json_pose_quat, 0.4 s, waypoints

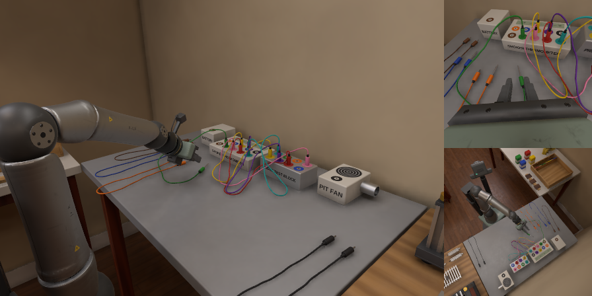R 525 94 62, 78 7 -62, 9 -100 -1, 24. Base. Camera -184 -533 469, 76 54 -37, 57 -82 -3
{"arm": {"position": [0.525, 0.094, 0.062], "rotation": [0.022, -0.899, -0.037, -0.436], "gripper": 0.024}, "base": [0.000, 0.000, 0.000]}

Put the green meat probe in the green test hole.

{"arm": {"position": [0.529, 0.089, 0.059], "rotation": [0.041, -0.891, -0.078, -0.446]}}
